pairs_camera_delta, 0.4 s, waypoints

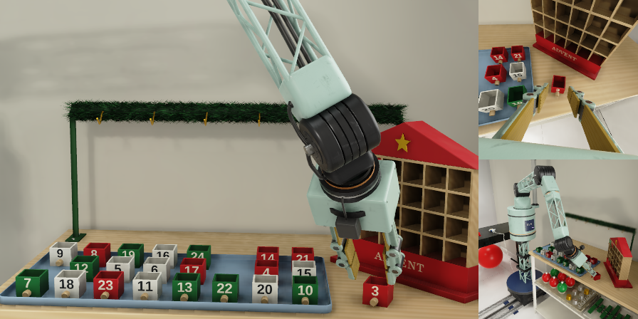R 224 181 1262, 26 65 72, 92 7 -39, 54. Base. Camera 448, 1 -99 -15

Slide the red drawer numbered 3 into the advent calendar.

position x=+6 y=+43 z=+22 rotation rx=-0.1 ry=+0.0 rz=+0.0 | base forward=+0 left=+0 turn_left=+0.0
